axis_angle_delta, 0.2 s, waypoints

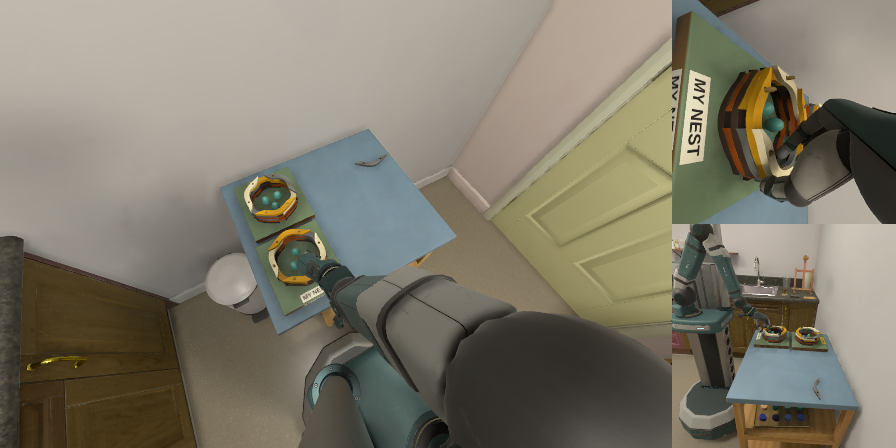R 37 447 87, 42 37 -83, -66 75 0, 15, tips 15 26 124, 15 68 125, 6 44 72. Base. Head 62 63. Camera -30 229 740, 21 40 -89, 88 -47 0

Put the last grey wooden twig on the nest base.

position: 0.0 0.1 0.9; rotation: 0.01 0.69 0.72 0.2; gripper: 1.4; thumb: 0.0 0.0 0.0; index: 0.0 0.0 0.0; middle: 0.0 0.0 0.2
base: 0.0 0.0 0.0
